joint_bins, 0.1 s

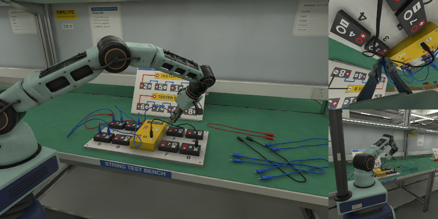R joints 54 60 14 53 20 81 -118, 542 -343 942, 23 52 -82, -92 39 -1, 12. Torso joints 351. Base. Camera -314 -651 1357, 86 36 -37, 38 -92 -1

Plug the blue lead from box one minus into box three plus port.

128 128 128 128 128 128 128 0 128 128 128 128
